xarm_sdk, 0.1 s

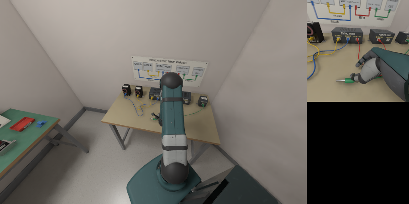R 490 -218 43, 55 21 -81, 35 -94 0, 15, tips 15 26 124, 15 68 125, 6 43 74. Base. Head -32 44. Camera 9 129 810, 60 -38 -70, -54 -84 0
arm.set_servo_cartesian([490.2, -217.9, 43.0, -179.9, -36.2, 20.7])
arm.set_gripper_position(130)
arm.move_thumb(15.0, 25.9, 124.2)
arm.move_index(15.1, 68.2, 125.3)
arm.move_middle(6.3, 43.0, 73.9)
base.move(0.0, 0.0, 0.0)
head.move(-32.3, 44.4)

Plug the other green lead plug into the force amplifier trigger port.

arm.set_servo_cartesian([491.3, -199.2, 29.6, -179.0, -36.3, 21.8])
arm.set_gripper_position(126)
arm.move_thumb(15.2, 26.2, 124.2)
arm.move_index(15.0, 68.0, 125.2)
arm.move_middle(6.3, 43.1, 73.5)
base.move(-0.2, 0.0, 0.0)
